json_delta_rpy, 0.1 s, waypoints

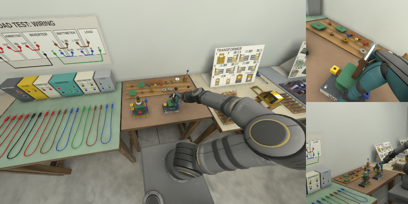R 406 -54 70, 0 39 -92, 100 -1 0, 60, tips 12 -10 103, 13 89 104, 5 37 63. Base. Head -10 52. Camera 13 145 613, 61 -11 -79, -17 -99 0

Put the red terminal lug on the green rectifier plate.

{"arm": {"position": {"x": 17.3, "y": -19.2, "z": 36.0}, "rotation": {"roll": 0.1, "pitch": -0.1, "yaw": -0.7}, "grip": 0.72, "thumb": {"thumb_x": 0.0, "thumb_y": 1.6, "thumb_z": 0.8}, "index": {"index_x": 0.0, "index_y": -1.9, "index_z": 0.9}, "middle": {"middle_x": 0.0, "middle_y": 0.1, "middle_z": -0.6}}, "base": {"forward": -0.2, "left": 0.0, "turn_left": 0.0}}
